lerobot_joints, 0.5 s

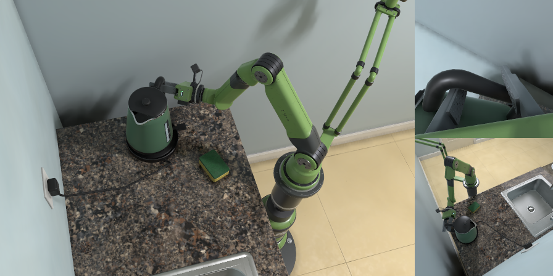R joints 5 35 125 138 77 29, 556 29 155, 97 24 -10, 10 -71 -69, 58. Camera 33 771 1377, 19 -47 -86, -87 -49 7
{"j1.pos": 4.8, "j2.pos": 35.3, "j3.pos": 125.0, "j4.pos": 137.8, "j5.pos": 77.3, "j6.pos": 29.1, "grip.pos": 56}

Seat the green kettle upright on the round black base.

{"j1.pos": 5.2, "j2.pos": 36.3, "j3.pos": 126.2, "j4.pos": 136.4, "j5.pos": 80.3, "j6.pos": 30.0, "grip.pos": 50}
